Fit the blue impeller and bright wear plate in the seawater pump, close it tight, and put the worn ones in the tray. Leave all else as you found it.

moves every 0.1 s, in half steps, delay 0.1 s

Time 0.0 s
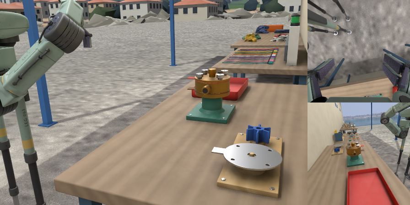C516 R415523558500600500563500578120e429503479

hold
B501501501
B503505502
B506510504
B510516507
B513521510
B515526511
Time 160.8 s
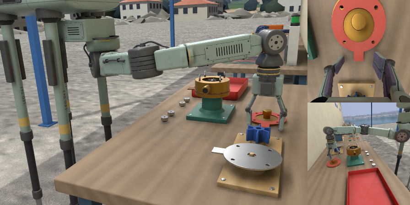C516 R580576461500600500591500458087e491526466

hold
hold
hold
hold
hold
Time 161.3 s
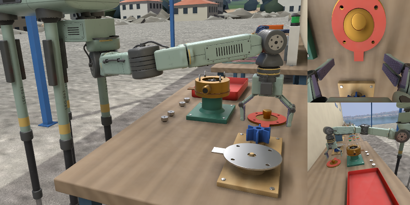C516 R580576461500600500591500458120e491526466

hold
R500488500
R500466500
R497438504
R493416509
R486400516
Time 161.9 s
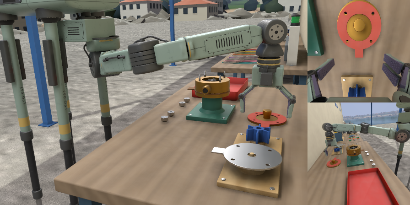C516 R580567462500600500591500458120e491522466

R476390529
R464396543
R451412558
R441430572
R432450581
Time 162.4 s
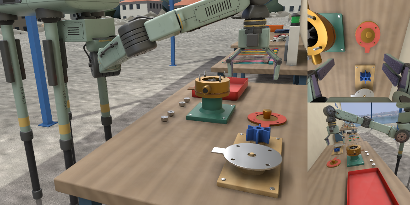C516 R571541473501600500591499458120e486509467

R425472590
R425498590
R432522583
R443542571502500502500
R458550551
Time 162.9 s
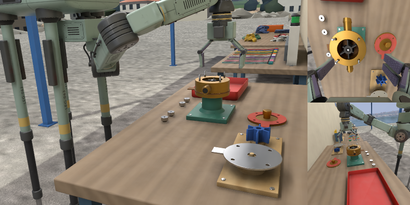C516 R552539495501600499591499458120e472505464

R478550529
R490538513
hold
hold
R500500500
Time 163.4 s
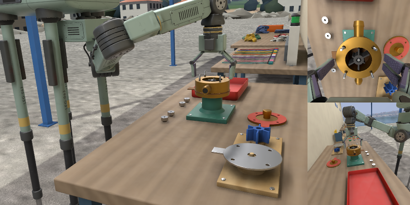C516 R547548501500600499591500458120e469508461

hold
R500502500
R500502500
R500504500
R500508500
R500510500
R500510500
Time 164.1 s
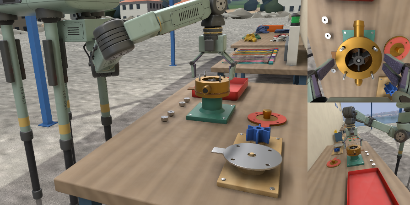C516 R547549501500600500591500458120e469509461

R500510500
R500512500
R500512500
R500510500
R500510500
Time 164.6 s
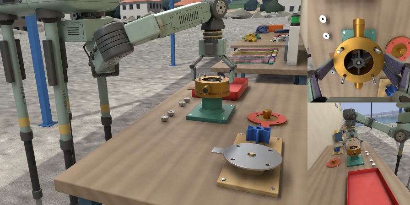C516 R547551501500600500591500458120e469510460

R500510500
R500508500
hold
hold
hold
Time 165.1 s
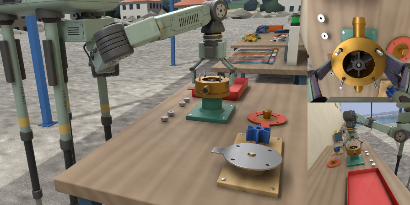C516 R547554501500600500591500458120e469511460

R500500500500500500480
hold
hold
hold
hold
hold
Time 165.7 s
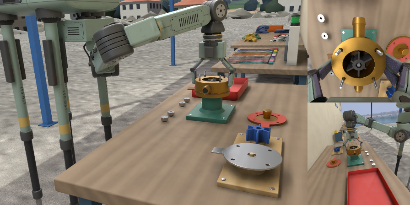C516 R547554501500600500591500458117e469511460

hold
hold
R500490500
R500474500
R500458500
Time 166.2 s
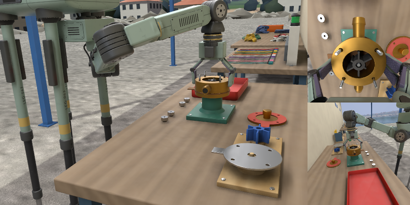C516 R547553501499600500591500458116e469511460

R500446500
R500436500
R500438502
R500442502
R498450500
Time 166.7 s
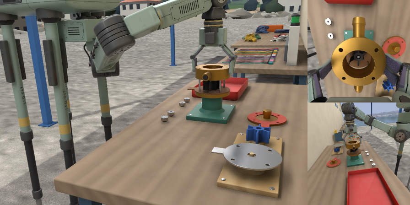C516 R547541501500600500591500458116e470506462

R495446493
R486438484
R471440464
R452454439
R439472421e419492488
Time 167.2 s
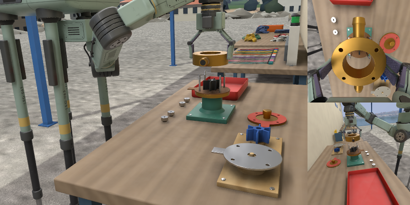C516 R543529495500600500591500458116e467501464

R432492413e409498489
R433508416e413508490
R437522418e413504498
R442532423e419506501
R442542425e428526496
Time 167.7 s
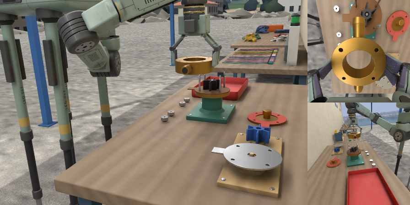C516 R526533472500600500591500458116e445502460

R449550432e433522501
R450562436e434514507
R457570445e445520504
R464578454e456538498
R473584466e464546495
